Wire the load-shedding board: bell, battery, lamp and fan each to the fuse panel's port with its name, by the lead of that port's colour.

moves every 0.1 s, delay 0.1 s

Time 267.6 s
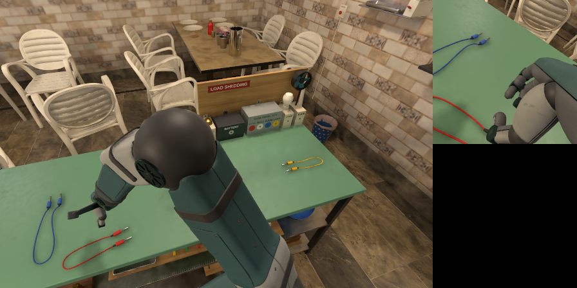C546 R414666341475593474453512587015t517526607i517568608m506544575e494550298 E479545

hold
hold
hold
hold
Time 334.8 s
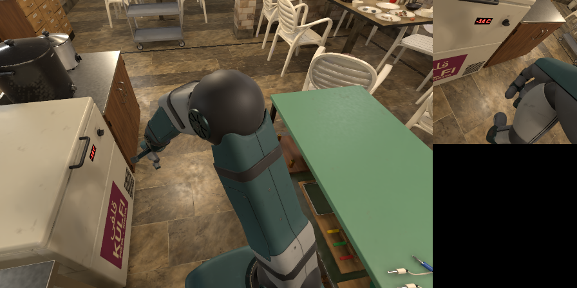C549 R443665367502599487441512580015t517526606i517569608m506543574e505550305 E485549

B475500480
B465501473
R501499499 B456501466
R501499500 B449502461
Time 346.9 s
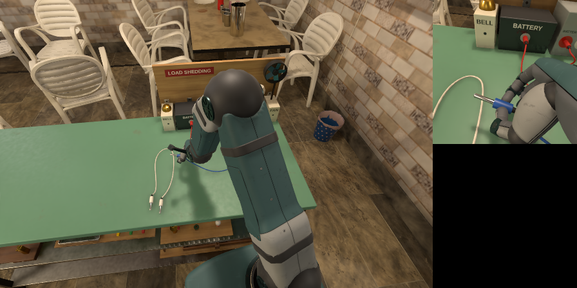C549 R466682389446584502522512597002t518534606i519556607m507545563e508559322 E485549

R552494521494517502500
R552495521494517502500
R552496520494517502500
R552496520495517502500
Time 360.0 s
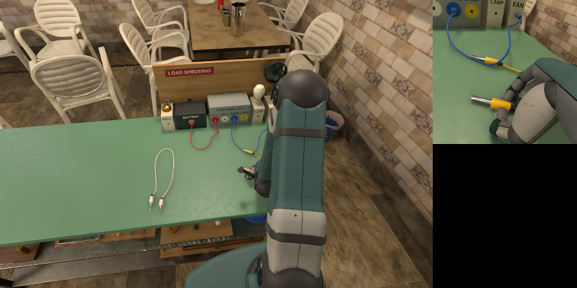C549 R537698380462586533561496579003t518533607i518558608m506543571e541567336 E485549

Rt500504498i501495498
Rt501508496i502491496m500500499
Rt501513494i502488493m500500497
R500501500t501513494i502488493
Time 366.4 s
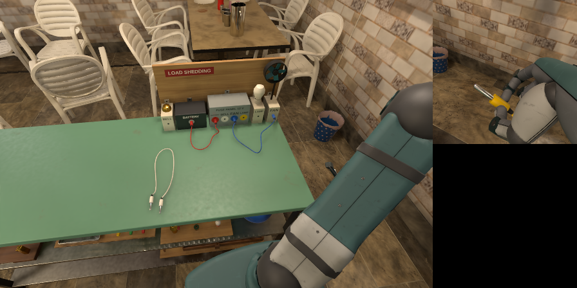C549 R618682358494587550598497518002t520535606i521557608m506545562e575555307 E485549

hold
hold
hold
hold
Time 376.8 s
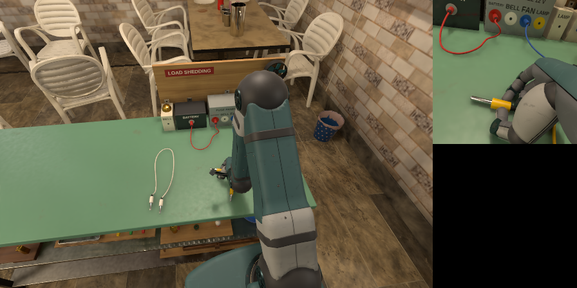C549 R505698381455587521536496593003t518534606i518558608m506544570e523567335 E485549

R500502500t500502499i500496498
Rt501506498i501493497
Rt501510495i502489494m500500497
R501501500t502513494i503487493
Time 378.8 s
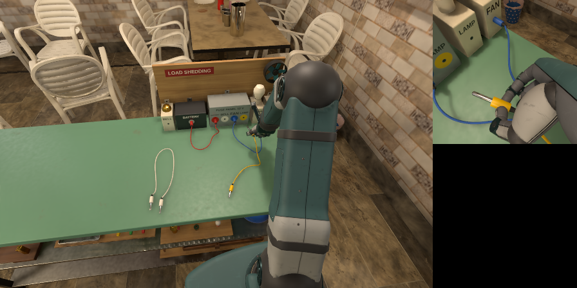C549 R541677417444577532582545536002t518534606i519557608m507545563e541558328 E485549

R532508534493518507500
R525513533495513505500
R515517530
R508518526500502501500
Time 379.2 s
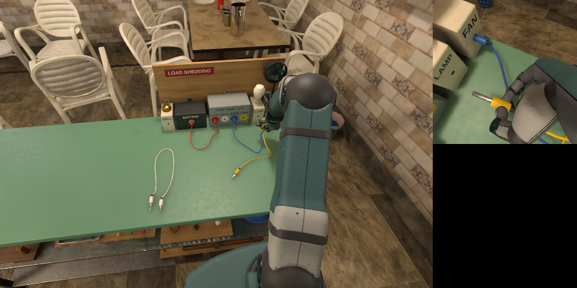C549 R554682434445575537583555511002t518534606i519557608m507545563e547572340 E485549

R504514518
R502509512
hold
R500502501
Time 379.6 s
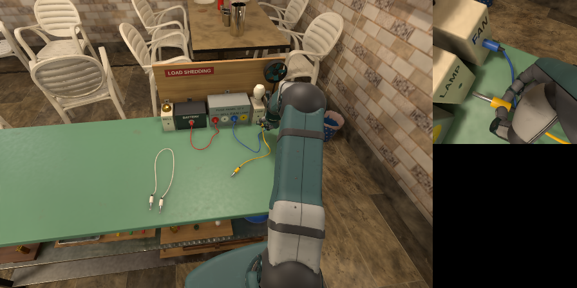C549 R554686439445575537583555511002t518534606i519557608m507545563e547579344 E485549

R500500500
R500500500500500500500
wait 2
R500500503498501501500
R500501506497502501500
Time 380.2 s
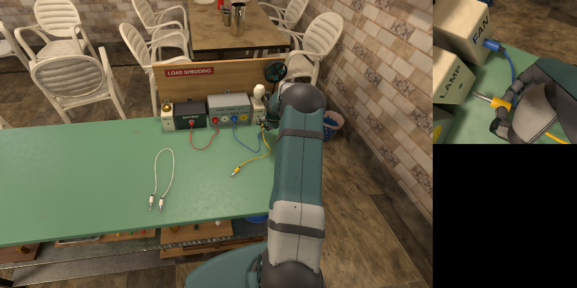C549 R554687439445575537583555510002t518534606i519557608m507545563e547580344 E485549

R499501508
R499501508499501501500
R499500508
R499500509
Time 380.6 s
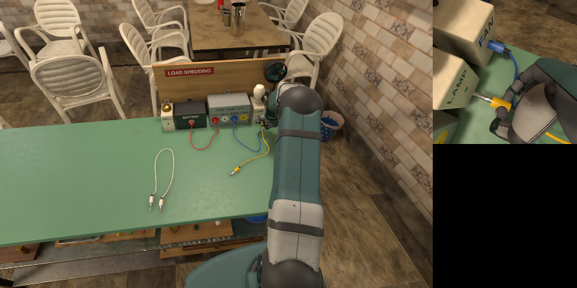C549 R554687442445575536582557507002t518534606i519557608m507545563e547582346 E485549

R499500509
R499499509
R499499507
hold
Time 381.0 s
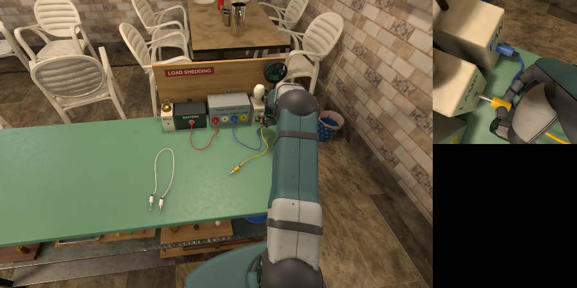C549 R554687446445575536582557507002t518534606i519557608m507545563e547585347 E485549

hold
hold
Rt502520488i504482488
R500500501t503525483i506477483
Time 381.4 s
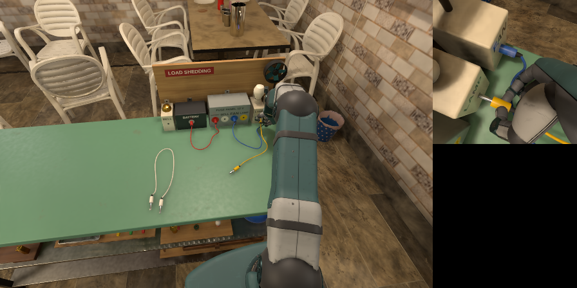C549 R554687447445575536582557507002t518534606i519557608m507545563e547586348 E485549

R500500503t503526482i506476482
R500500505
R499500508i506476481
R499500511
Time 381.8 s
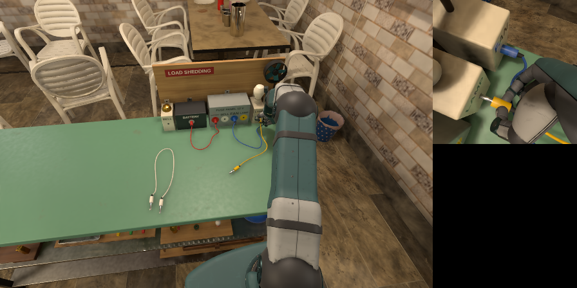C549 R553687448445575536582557507001t518535606i518557608m507545563e547587348 E485549

R499501513
R499500514
R498500517
R498501518
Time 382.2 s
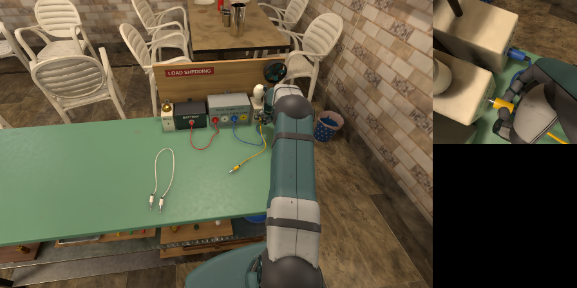C549 R553687452444575536582557507000t514535606i518557608m507545563e547591351 E485549

hold
R499501509
hold
hold
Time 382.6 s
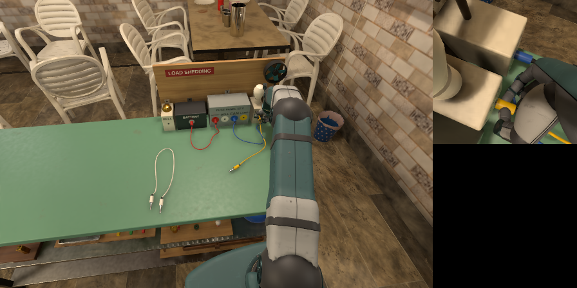C548 R553687454444575536582557507000t514535606i518557608m507545563e547593352 E485549

R499501503t507524485i506477483
R500501499t505515492i503487491m500499504
R500501498t503502499i500500498m500500506
R500501497t502496501i499506500m500498508
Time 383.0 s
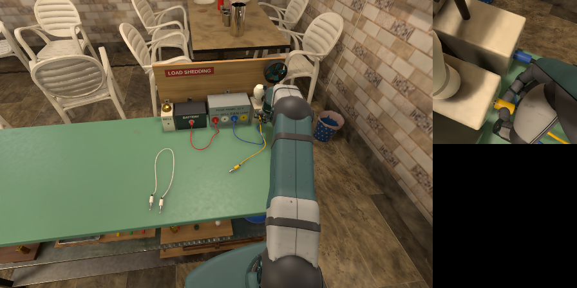C549 R553687453444575537582557507001t515535606i518557608m507544565e547592350 E485549

R500501494t502495501i499507500m500500504
R501501490t502495501i499506500m500500502
R501500488t501498500m500500502
R502499489t500505499i500497500m500500504
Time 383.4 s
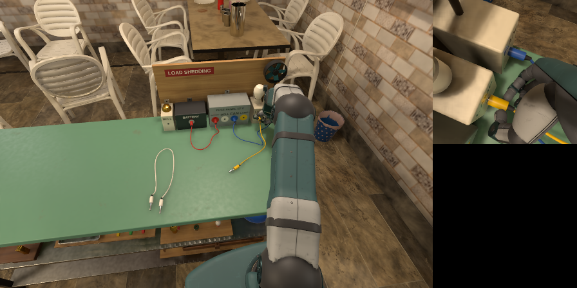C549 R553687449445575536582557507010t518529607i518564608m507544571e547588349 E485549

R502499493
R501500497i501495500
Rt500502500i501495500
R500500501i500495500
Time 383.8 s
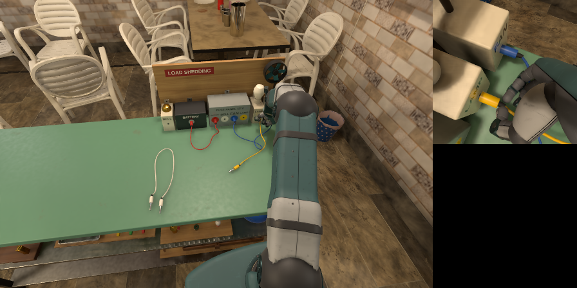C549 R554687447445575536582557507001t517535606i519559608m507544575e547586348 E485549

R500500503t500501500i500495500
R499500504t500502500i500495500
R499500506t501503500i501495499
R499500508t501503499i501496498m500500499
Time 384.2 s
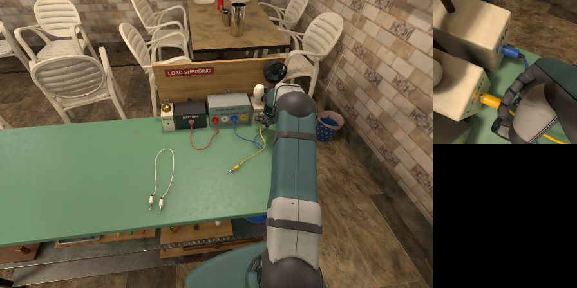C549 R553687448445575536582557507000t516536606i519555609m507544575e547588349 E485549

R499500510t503510494i502488492m500500497
R498500511t505517490i504482487
R499499510t505518490i503481486m500500497
Rm500500497
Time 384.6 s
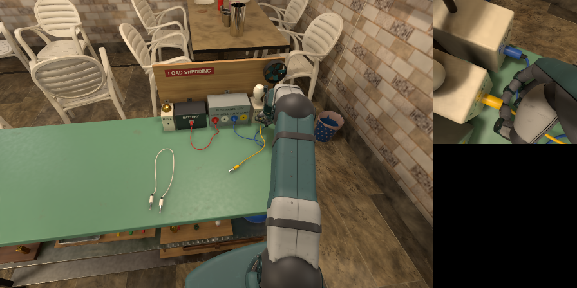C549 R553687450444575536582557506000t514537604i520554608m507544572e547589350 E485549

Rm500500497
Rm500500497
hold
R498499510m500500497
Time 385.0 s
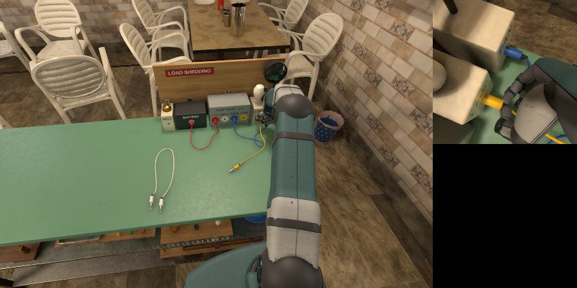C549 R554687450445575536582557506000t514537604i519554608m507544568e547589350 E485549

R498499511
Rm500500497
hold
Rm500501498
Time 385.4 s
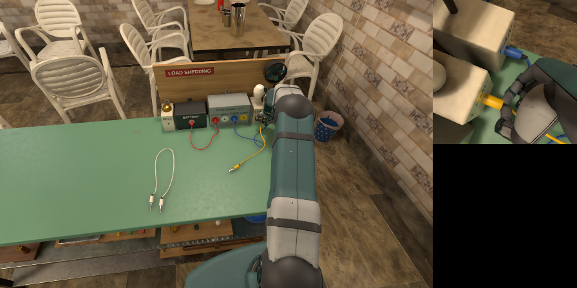C548 R554687450445575536582558506000t514537604i519554608m507544564e547590350 E485549

hold
Rt506517491i504482487m500501499
R499499506t505511495i502489491m500500502
R499499501t504498500i500503497m500497504
R500498500t503490502i498513499m499500508
Rt502489502i497514499m499500506
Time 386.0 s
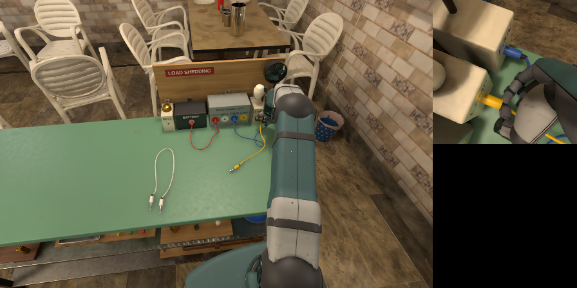C549 R554687449445575537582557507000t516536604i519556607m507543567e547588349 E485549

Rt502488503i497514501m500501506
R500499500t501494501i498509500m500500502
R502496499500500500500t500499500i499506500m500500502
R504492498
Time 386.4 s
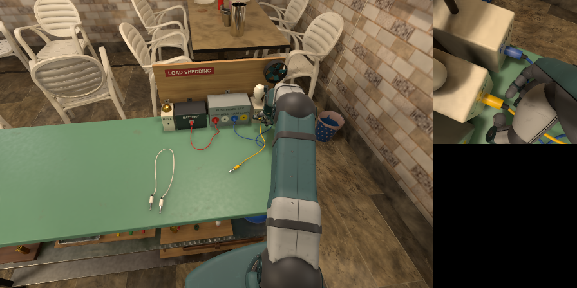C549 R553687449445575536582557507018t517524607i517570607m506544573e547588348 E485549

R507486495500501500500i500501501
R509481491i500499501m500500501
R509477479
R506476468500497498500i500498500
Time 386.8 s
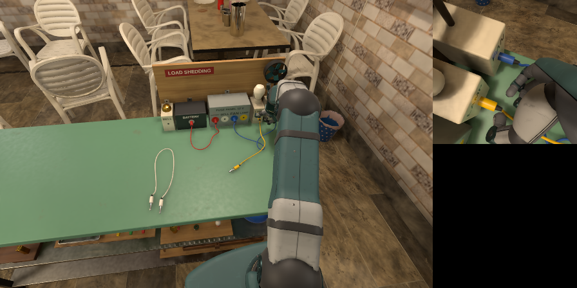C549 R555682447445575537582557506018t517525606i517572608m506544574e548583346 E485549

R498480465501487495500i500498500
R490488467501477491500i500497500
R485494472501471489500
R484497476501469488500
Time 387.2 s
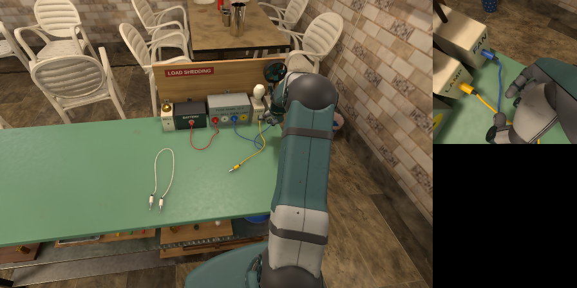C549 R555674433445578529584551521016t517526606i517569608m506544574e547569337 E485549

R483500478501469488500
R482501478501470487500
R482501478501469487500
R482501478502469487500
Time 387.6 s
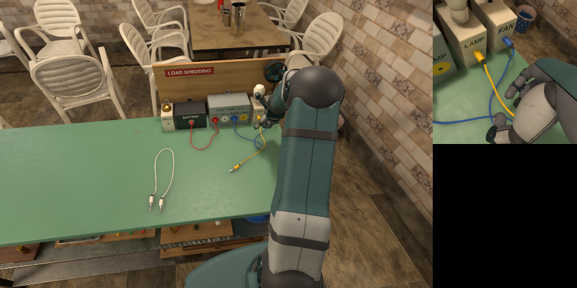C549 R548674420454589505571533562016t517526606i517568608m506544574e544561330 E485549

R481503478502470487500
R481504478502470487500
R481504478502470486500
R481505478502470486500
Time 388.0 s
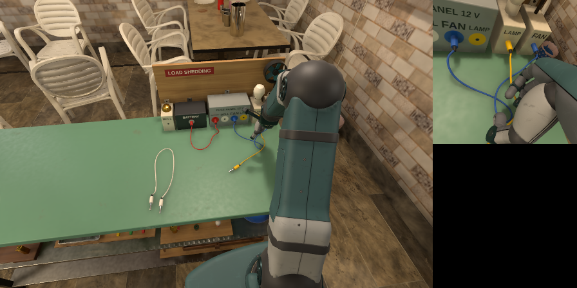C549 R541675410474596492542519589016t517526606i517568608m506544574e540556326 E485549

R481506478502470486500
R481507477502470486500
R481507477503471485500
R481508477503471485500
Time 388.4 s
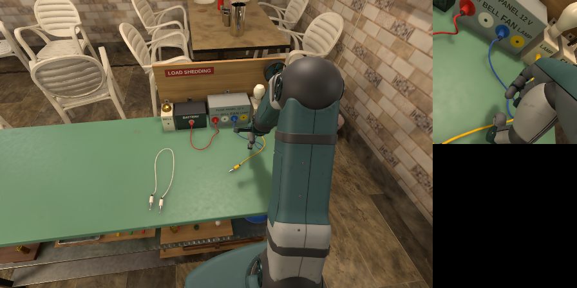C549 R535678401500599490503510599016t517526606i517568608m506544574e536553322 E485549

R481509477503471485500
R482510477503471485500
R483510477504472485500
R484510479504475487500
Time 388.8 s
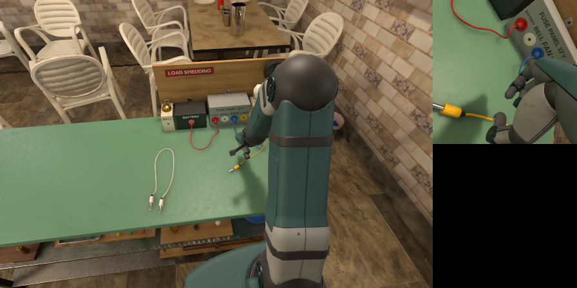C549 R529682391524597500463509592016t517526606i517568608m506544574e532552320 E485549

R488508484503481490500
R492505489501487493500
R496503494500493497500
R498501498500498499500
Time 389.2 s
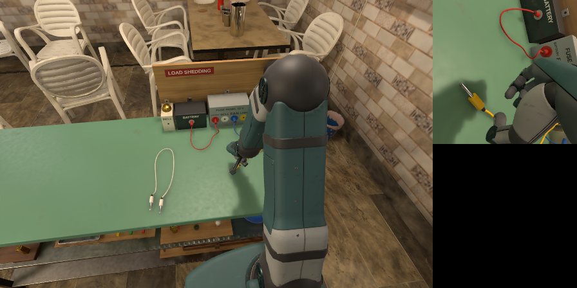C549 R525685386535593511443512581016t517526606i517568608m506544574e530552320 E485549

R499500500
hold
hold
hold
R500505500501499499500i500498499
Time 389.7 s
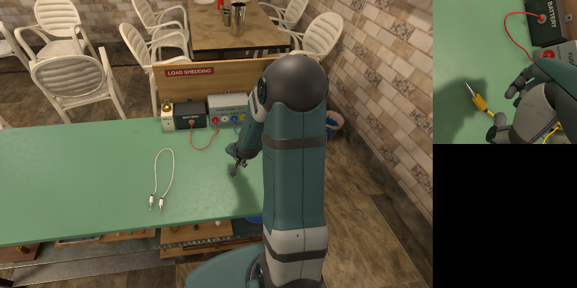C549 R525685385536593512441513580016t517526606i517568608m506544574e530552320 E485549

R500511500501498499500t500502500i501497499m500500498
R500517501501497498500t500499500i500499500m500499500
R500520501501497498500t500502499i500497499m500500498
R500519500501498499500t500501500i500499500m500500501
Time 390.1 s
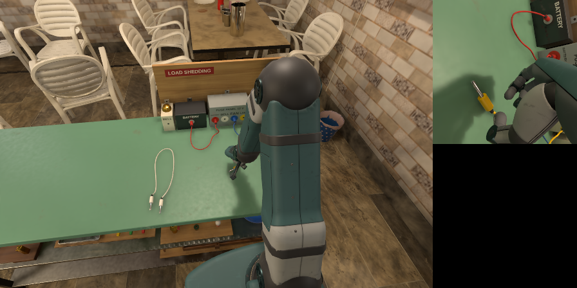C549 R525690386537592514439513578014t517526606i517566608m506543574e529554323 E485549

R500516500t500503499i500498499m500500499
R500511500t500500501i500501501m500500501
R500508500t501500501i500500501m500500501
hold
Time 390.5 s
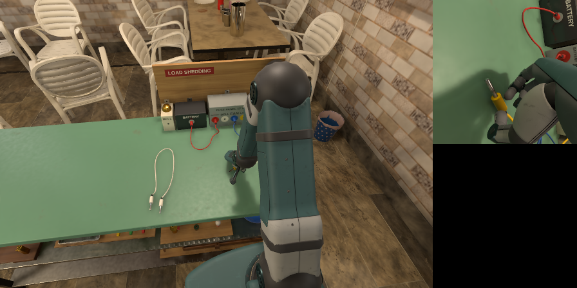C549 R525696386538591515438512578012t517528606i518566608m506543573e529559329 E485549

hold
Rt500505500i501495500
hold
Ri501495500
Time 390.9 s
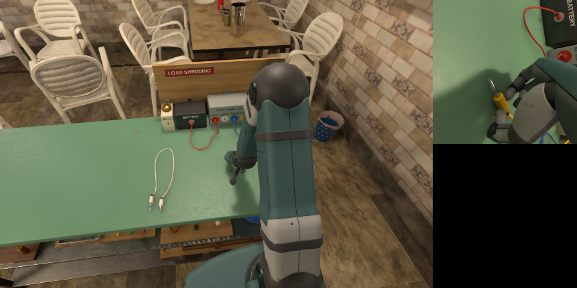C549 R525697386538591515438512578008t518530607i518563608m506543574e529560330 E485549

Rt500502500i500495500
Rt500502500i500495500
Rt500501500i500499500
Rt500500498i500499498m500500499
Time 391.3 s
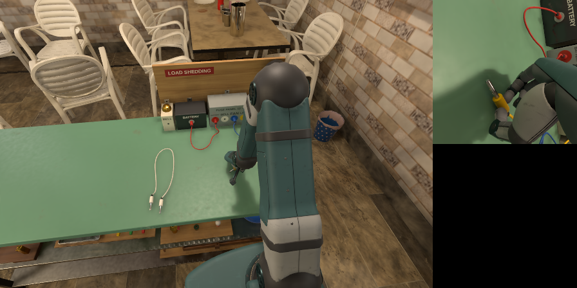C549 R525697386538591515438512578003t518533607i518558608m506543574e529560330 E485549

Rt500501498i500498498m500500497
Rt500502498i500496498
Ri500497499m500500497
Rm500500497
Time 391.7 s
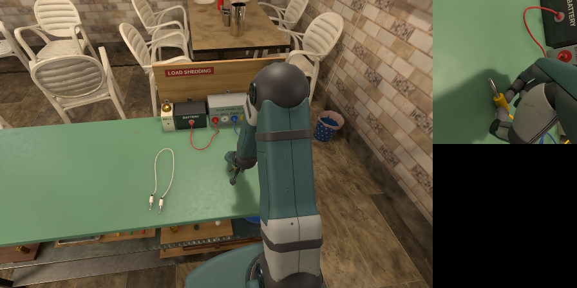C549 R525697386538591515438512578003t518533606i518558608m506543571e529560330 E485549

Rm500500497
Rm500500497
R500500500500501501500m500501498
R503501503499505503500t500501500
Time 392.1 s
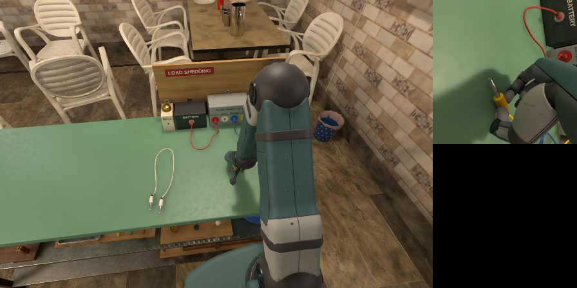C549 R525697386537591515439512578003t518533606i518558608m506544567e529560330 E485549

R507501505497510506500t500500499i500497499
R511501507496516508500t500499500m500500502
R512501509496519510500i500498500
R512501508497521511500m500499502
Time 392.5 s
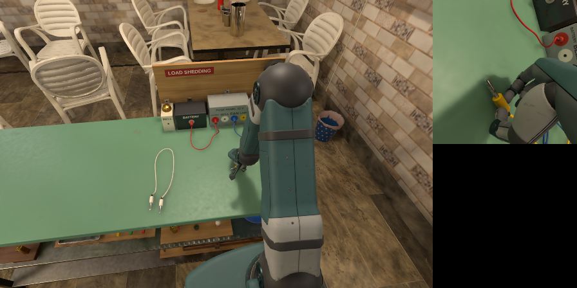C549 R528697388531595505452511587004t518532606i518557608m506544568e530560330 E485549

R511501508498521512500m500500502
R510501507499521511500
R509501506500521511500
R509501505500521512500m500500501
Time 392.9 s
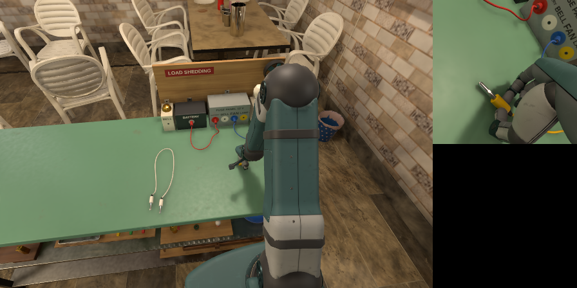C549 R531697391514599495479507598004t518532606i518557608m506544570e534561331 E485549

R508501504501521512500
R507501504502520512500
R506501503503520512500m500500501
R505501502504520512500
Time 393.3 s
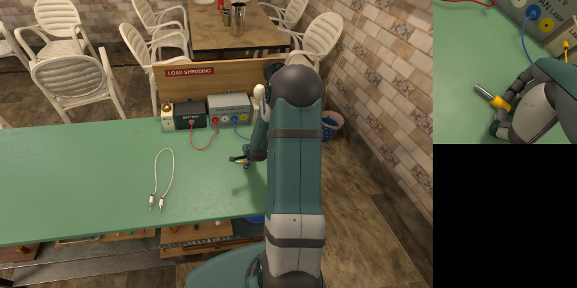C549 R533698392492600497512504599004t518532606i518557608m506544571e537562333 E485549

R504501501505519513500
R503501501507519513500
R502502500508518513500
R501502499509517513500
